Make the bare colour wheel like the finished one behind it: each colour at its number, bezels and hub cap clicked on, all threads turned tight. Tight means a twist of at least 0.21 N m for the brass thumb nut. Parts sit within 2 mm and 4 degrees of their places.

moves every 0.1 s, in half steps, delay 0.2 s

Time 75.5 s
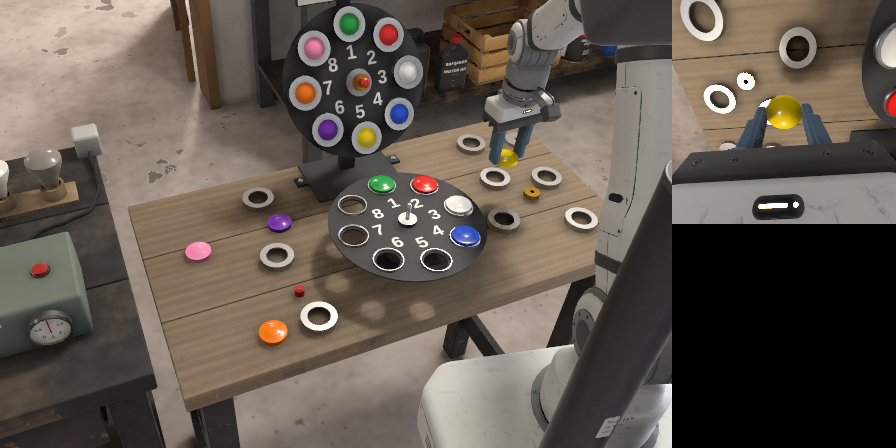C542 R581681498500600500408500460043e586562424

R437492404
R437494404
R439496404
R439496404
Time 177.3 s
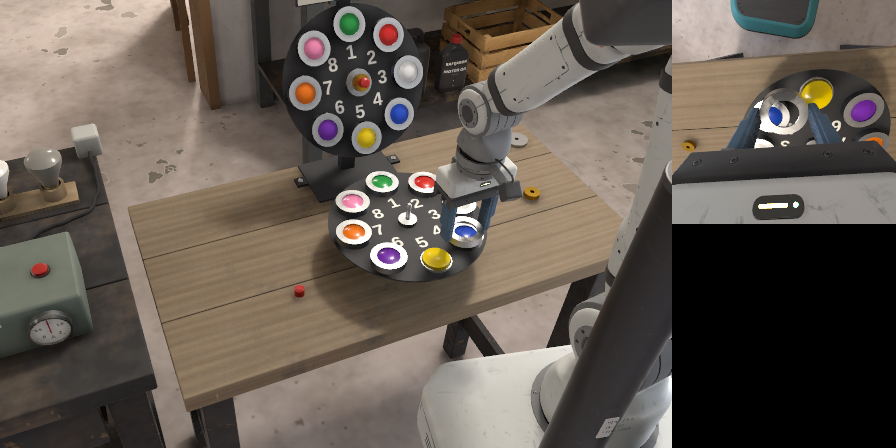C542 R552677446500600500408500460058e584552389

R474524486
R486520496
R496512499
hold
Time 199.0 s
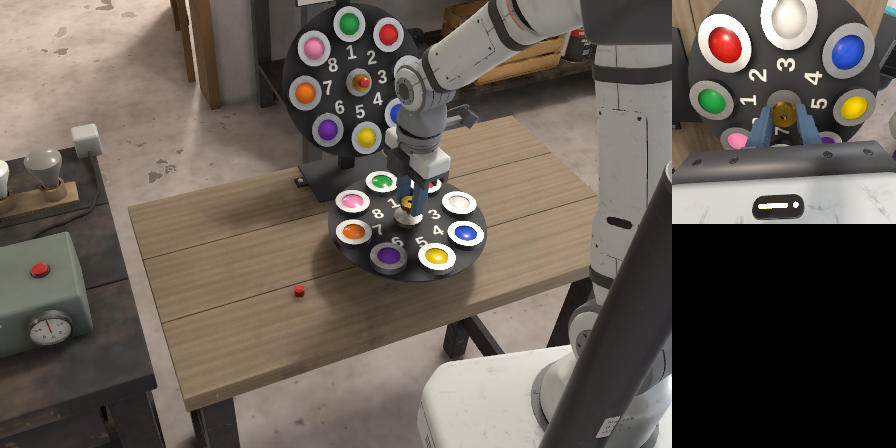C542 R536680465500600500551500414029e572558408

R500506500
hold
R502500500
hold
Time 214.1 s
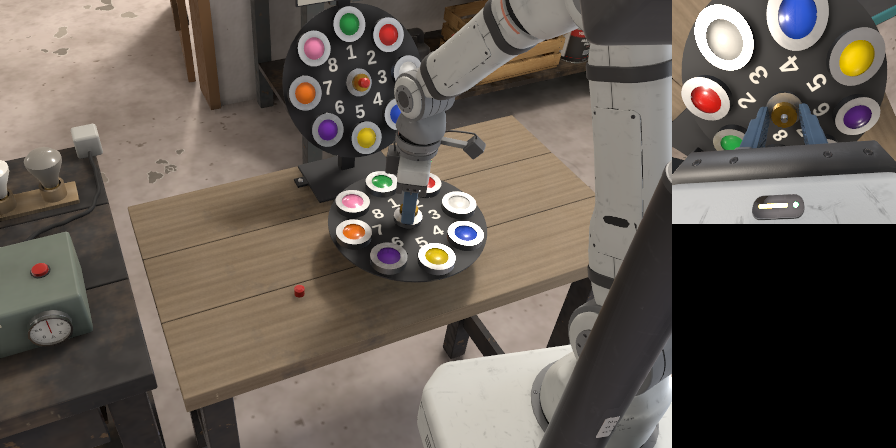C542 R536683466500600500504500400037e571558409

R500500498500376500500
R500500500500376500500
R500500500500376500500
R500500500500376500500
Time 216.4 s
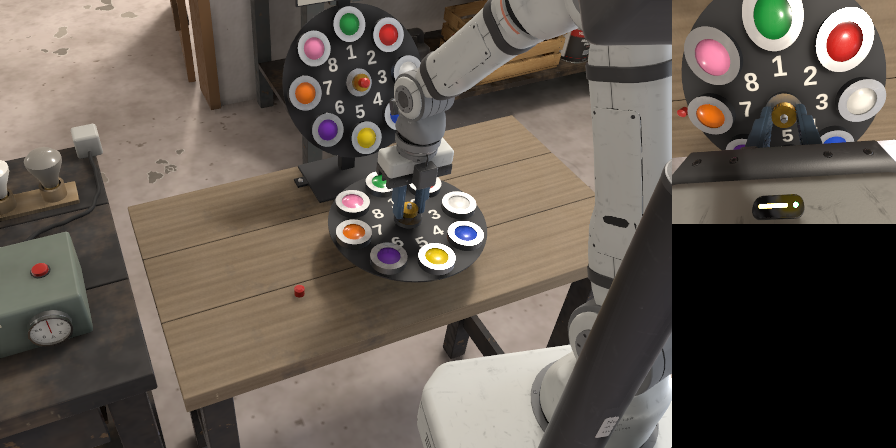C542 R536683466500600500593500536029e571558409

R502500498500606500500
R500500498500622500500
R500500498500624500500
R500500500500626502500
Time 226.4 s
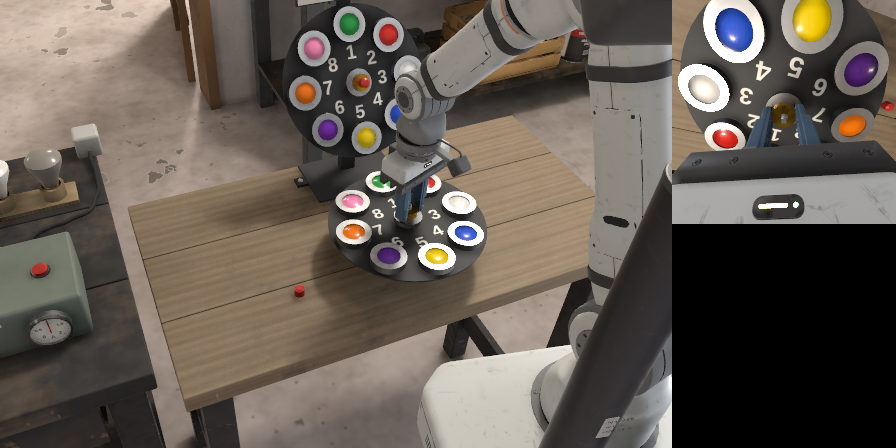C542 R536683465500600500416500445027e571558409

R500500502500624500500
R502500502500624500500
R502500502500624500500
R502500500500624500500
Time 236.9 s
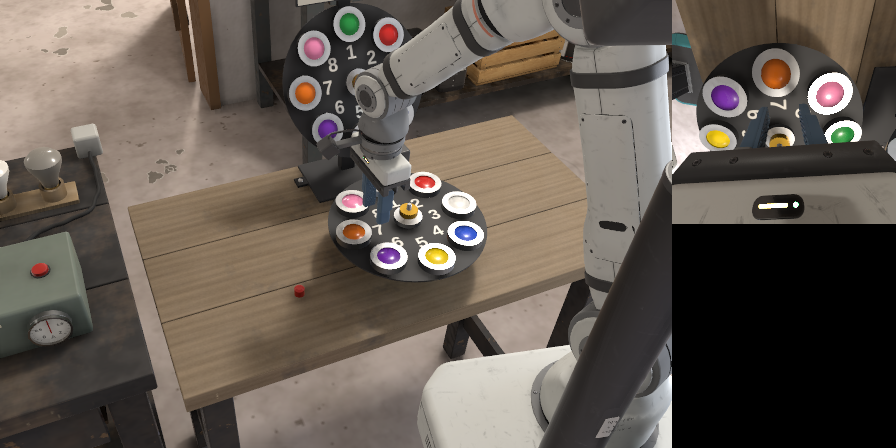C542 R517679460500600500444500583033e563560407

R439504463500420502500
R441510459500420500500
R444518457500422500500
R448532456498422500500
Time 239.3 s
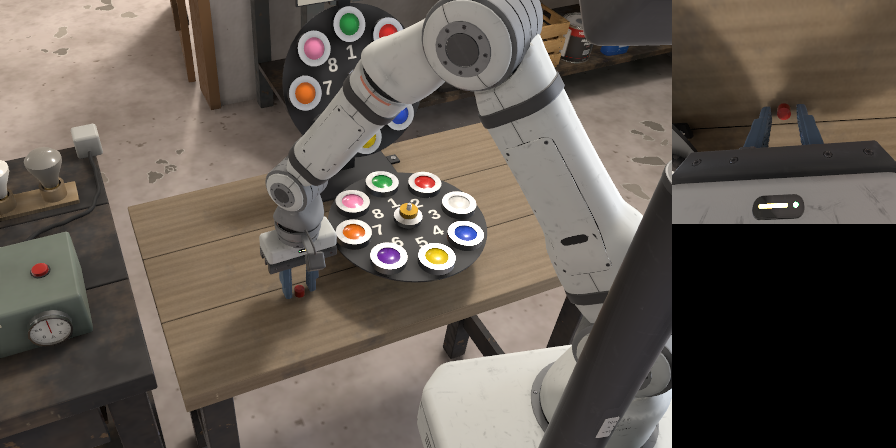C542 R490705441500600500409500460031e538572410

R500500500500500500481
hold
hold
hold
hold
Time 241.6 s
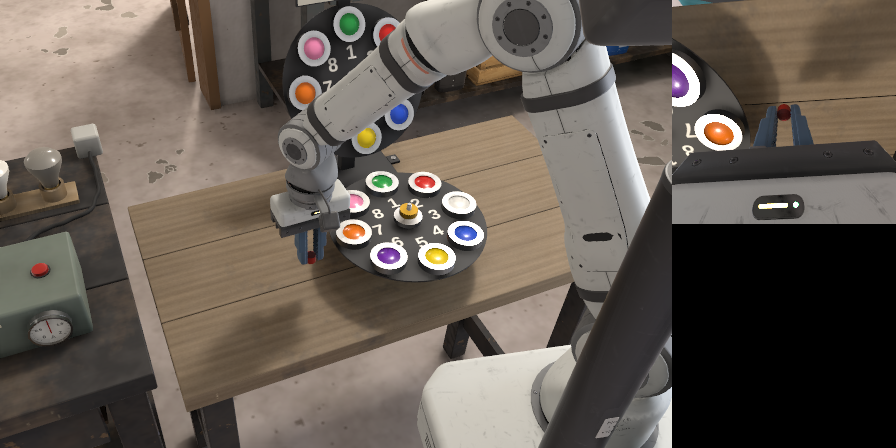C542 R498683445500600500409500460016e554562404

R590464548
R594476550
R593484552
R588488549
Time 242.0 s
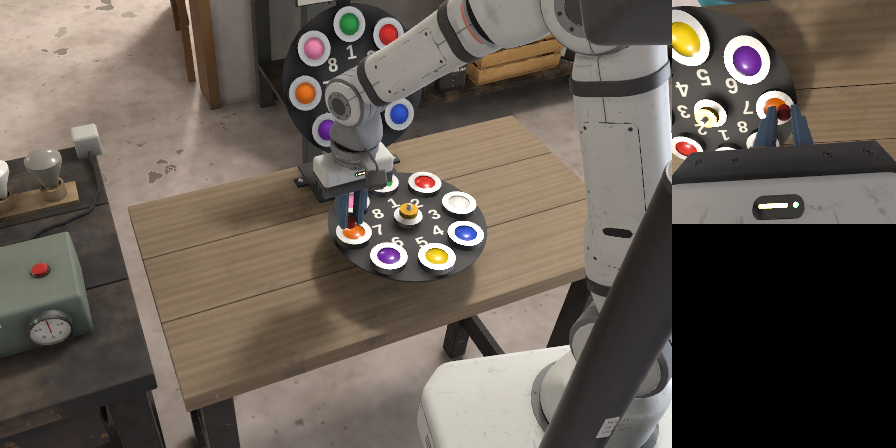C542 R515675454499600500409499460016e566557402

R578492544
R564498534
R549504525
R532508517
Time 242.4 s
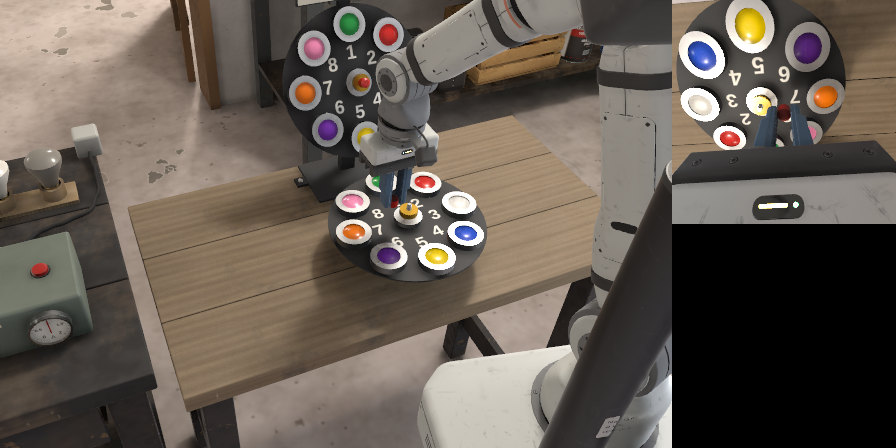C542 R531673463500600500409499460016e573556403

R517510511
R508508503
R502504500
R500500500
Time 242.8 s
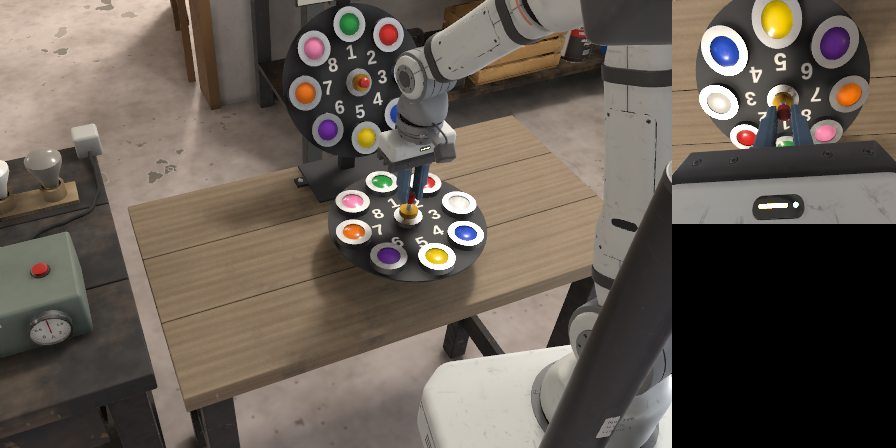C542 R536675465500600500409500460016e574556405

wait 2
R500504500
R500508500
R500514500
R500514500
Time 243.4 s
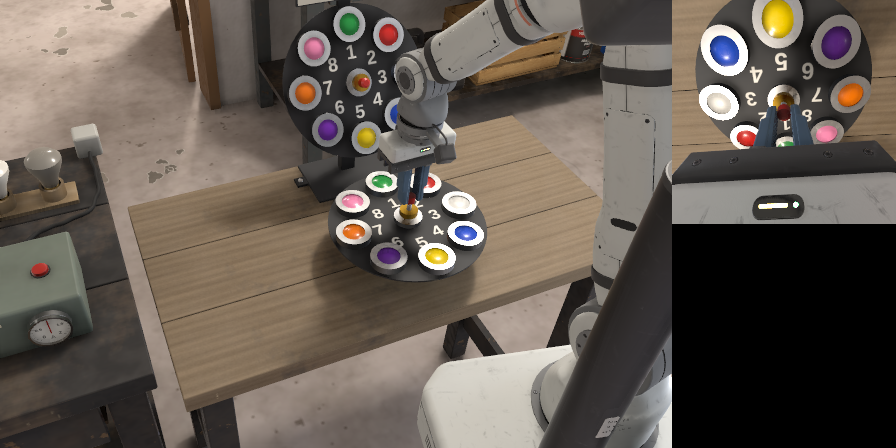C542 R536675466500600500409500460016e573556405

R500512500
hold
R500502500
hold
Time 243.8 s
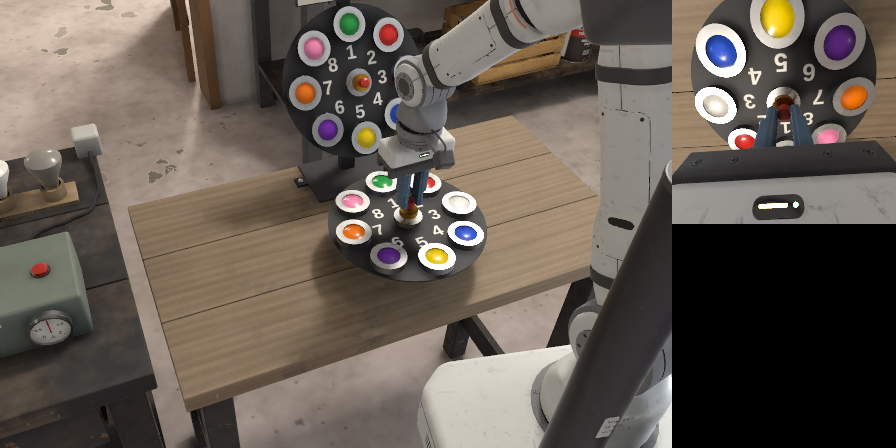C542 R536678466500600500409500460016e572557407

hold
R500500500500500500510
R500500500500500500507
hold
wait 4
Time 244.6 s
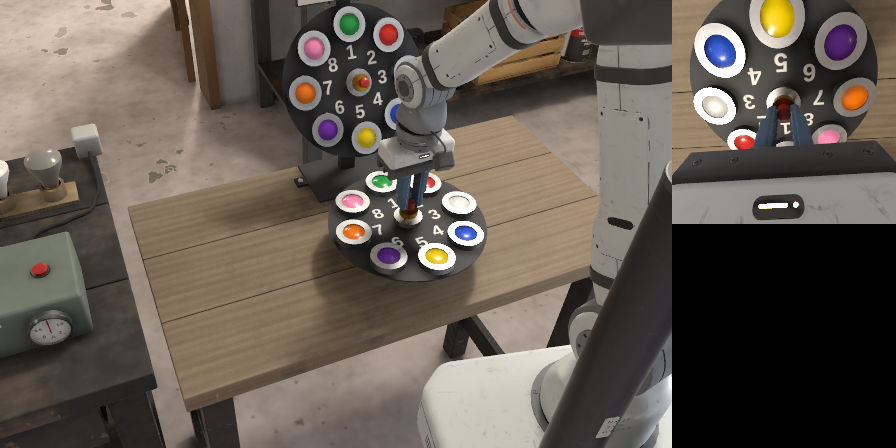C542 R536678466500600500409500460023e572557407

hold
R500492500
R500480500
R500476500
R500484500
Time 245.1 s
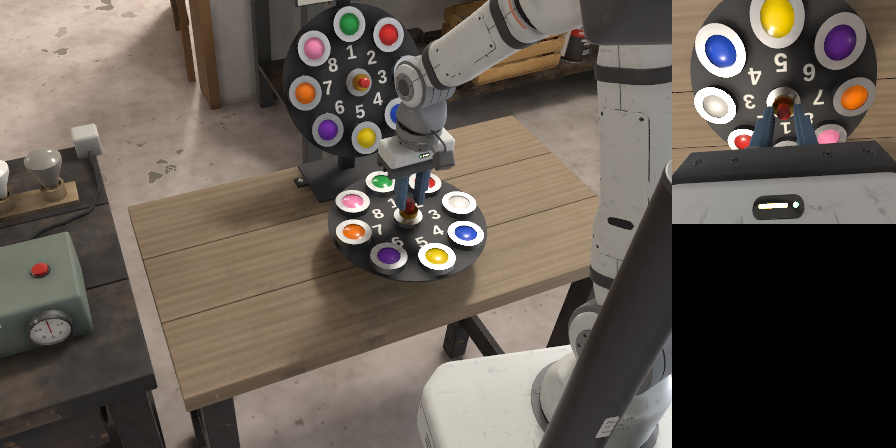C542 R535677466500600500409500460023e573557406

hold
hold
R500500500500500500477
hold
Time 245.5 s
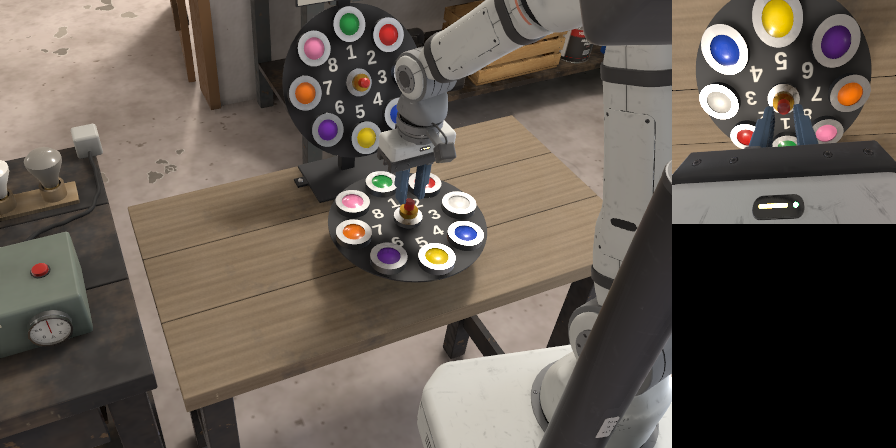C542 R535675466500600500409500460023e574556405

hold
hold
hold
hold
R500502500
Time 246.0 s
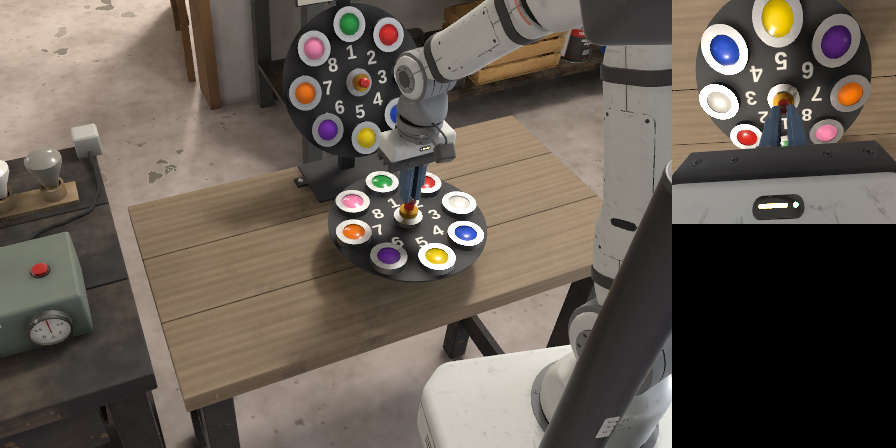C542 R535675466500600500409500460000e574556405

R500508500
R500514498
R500516498
R500520498
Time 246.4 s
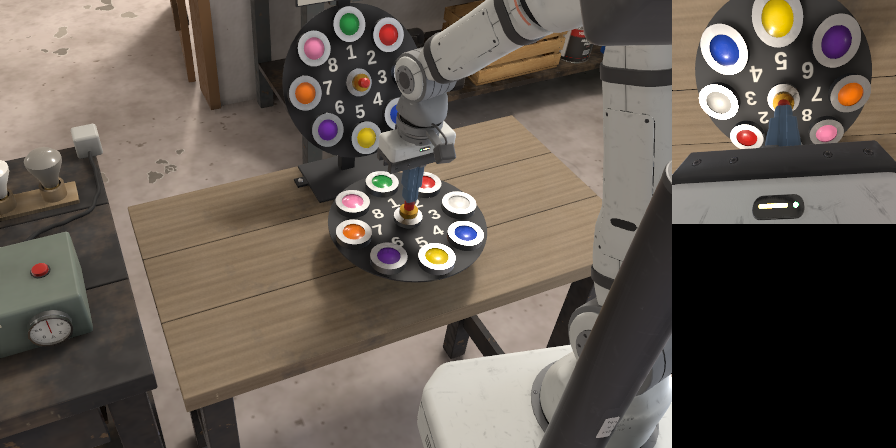C542 R535676466500600500409500460000e573556405

R500526500
R500530500
hold
hold
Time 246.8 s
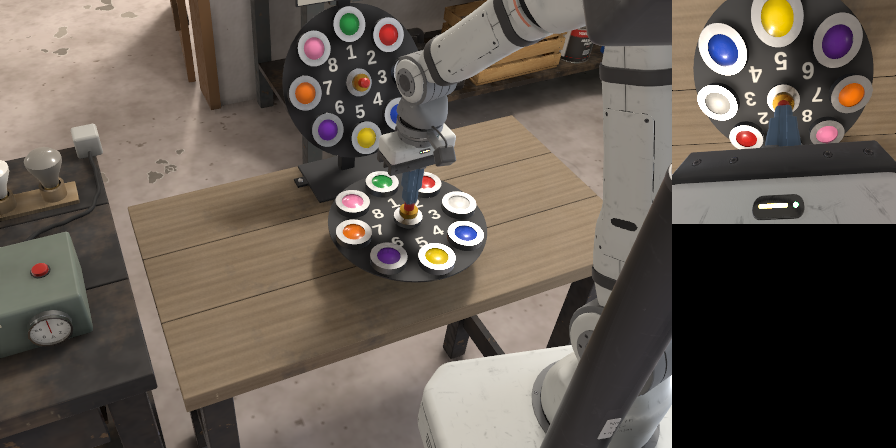C542 R535676466500600501409500460000e573557406

R500512498
R500498498
R500486498
R503474494
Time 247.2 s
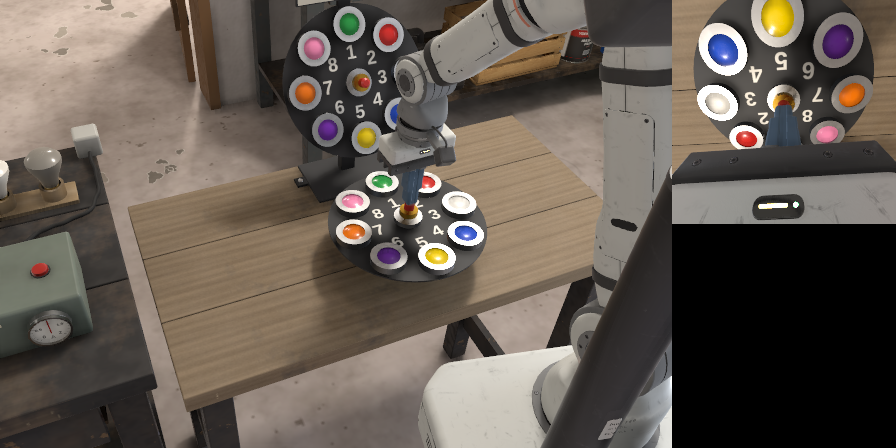C542 R535676466500600500409500460000e573557405

R506456489
R509438481
R510418473
R513410466500500500540
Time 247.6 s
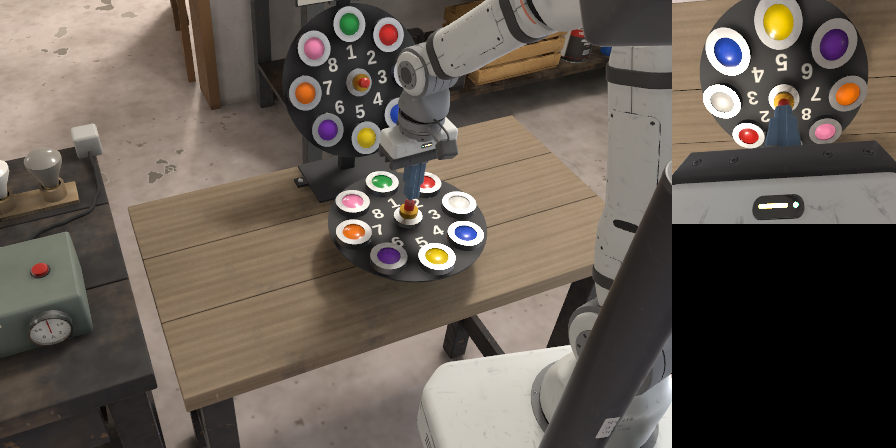C542 R536670464500600500409500460000e577554400

R515414466500500500540
R515424468500500500540
R510440475500500500540
R507452479498500500540
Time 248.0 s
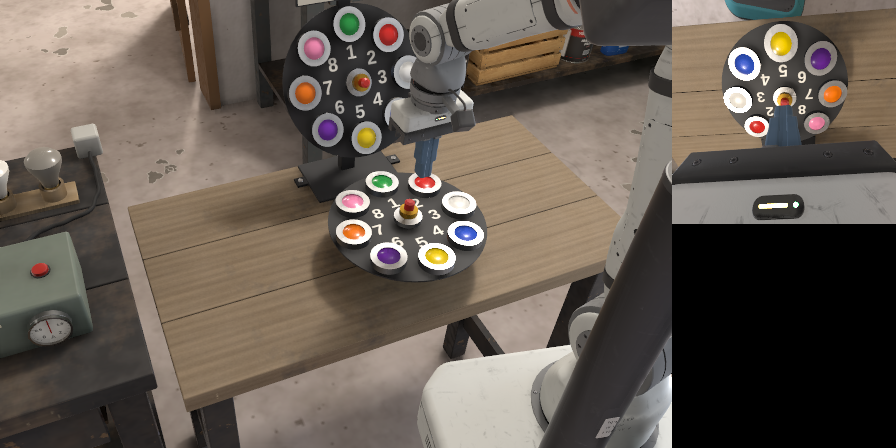C542 R539653458500600501409500460007e585551386

R506468487498500500540
R503480492500500500540
R503492496500500500540
R500498498500500500533
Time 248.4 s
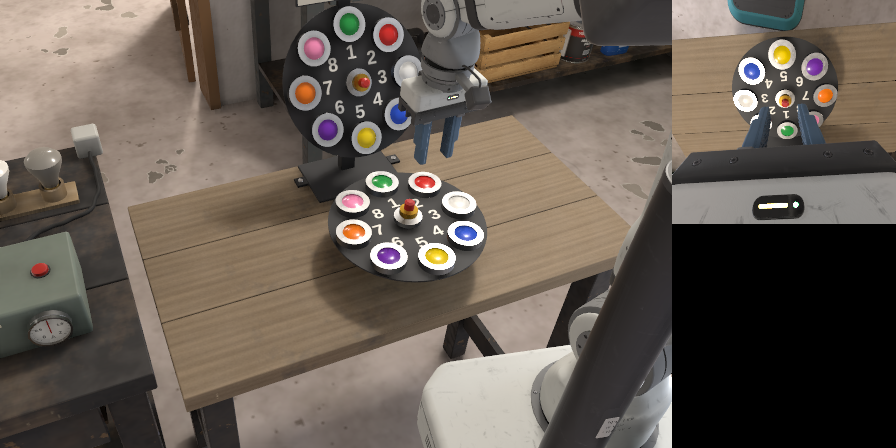C542 R541644454500600500409500460043e589551381

hold
hold
hold
hold
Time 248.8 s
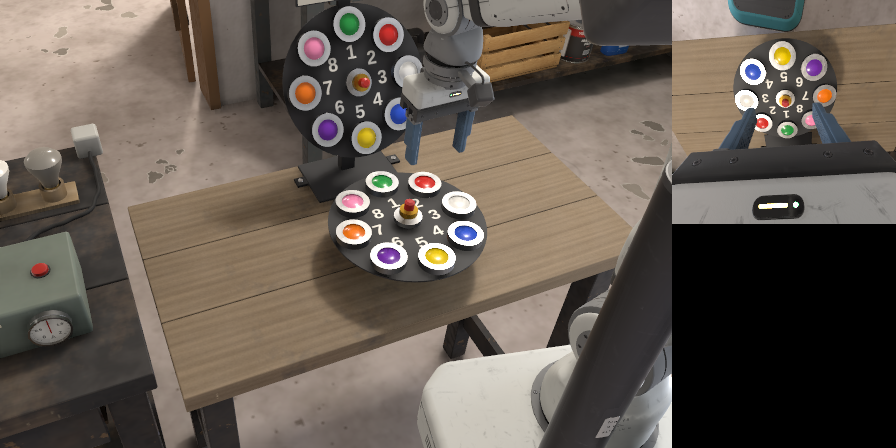C542 R541643454500600500409500460079e589551381

hold
hold
hold
hold
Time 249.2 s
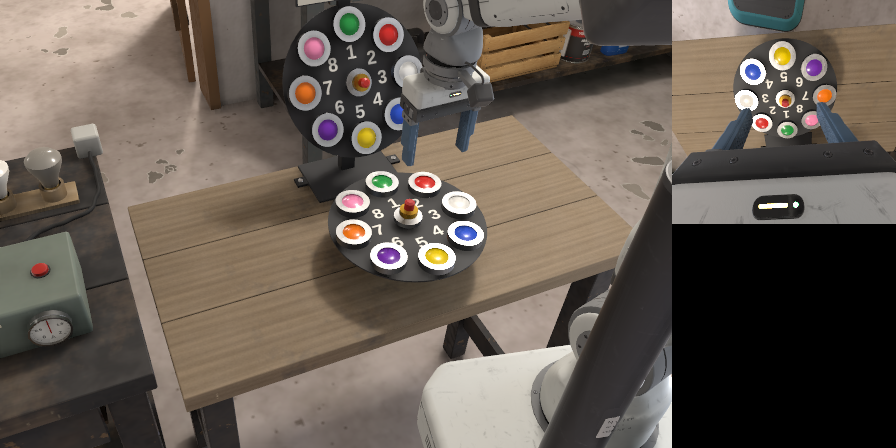C542 R541643454500600500409500460080e589551381

hold
hold
hold
hold
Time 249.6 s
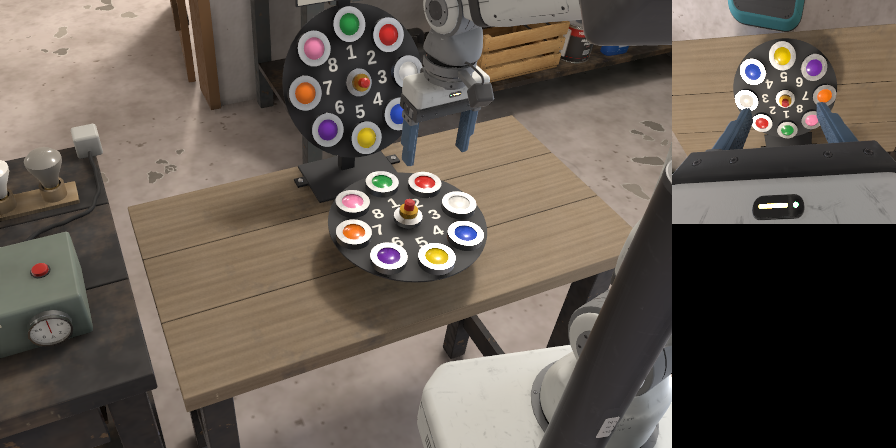C542 R541643454500600500409500460080e589551381

done
